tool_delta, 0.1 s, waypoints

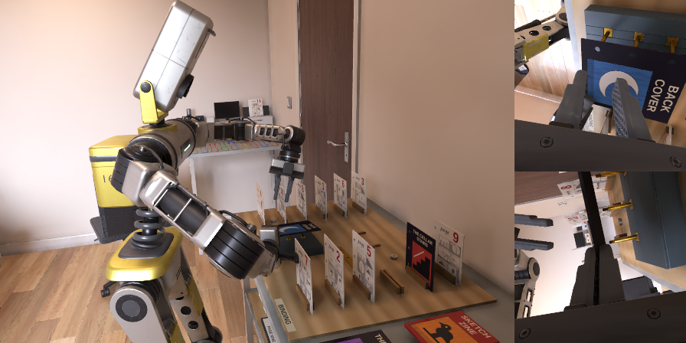R 32 501 1038, 23 14 96, 3 99 -15, 2. L 56 425 1165, -25 91 -32, 97 25 -3, 26. Base. Camera 604, -1 27 96, 100 5 0

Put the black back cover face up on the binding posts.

R500500500500500499499 L502496506496508503500 B500500500
